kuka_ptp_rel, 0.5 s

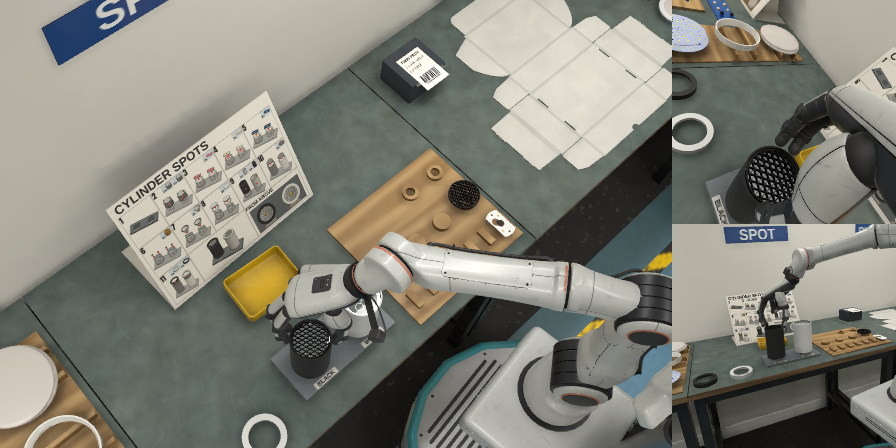R joints -28 -4 105 1 52 -23, 507 324 168, -10 12 -99, 83 55 -2, 76, tips 21 18 176, 34 115 178, 9 115 178, -14 60 80, -31 60 72. Torso joints 323. Base. Camera 214 678 1566, 26 -36 -89, -76 -65 4

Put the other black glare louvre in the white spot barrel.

PTP_REL {A1 0.00, A2 -0.08, A3 -1.08, A4 -0.68, A5 1.34, A6 0.01}
GRIP(79.7)
SET_index({index_x 0.0, index_y 1.0, index_z 0.0})
SET_ring({ring_x 0.2, ring_y -2.7, ring_z 8.7})
SET_little({little_x 0.2, little_y -3.3, little_z 9.5})
